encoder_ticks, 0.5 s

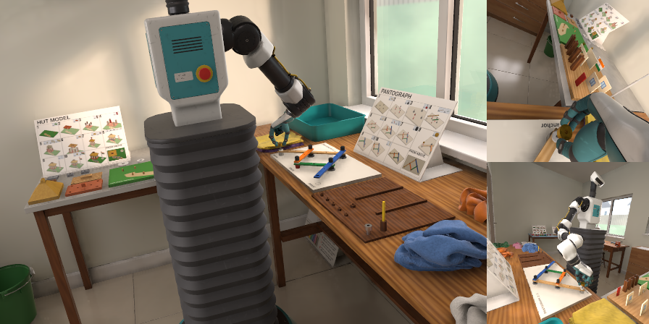R joints 15 37 72 72 -81 -73, 428 -399 73, -3 4 -100, 49 87 2, 18, tips 15 30 124, 23 63 125, 6 63 125, -10 43 56, -22 42 51. Torso joints 443. Base. Camera -1266 114 634, 92 -18 -34, -23 -96 -12
2219,2466,2870,2868,1131,1215,18,15,30,124,23,63,125,6,63,125,-10,43,56,-22,42,51,443,0,0,2048

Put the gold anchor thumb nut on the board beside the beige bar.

2223,2458,2851,2860,1135,1200,3,17,46,119,22,53,122,6,57,123,-11,42,56,-21,41,51,443,0,0,2048
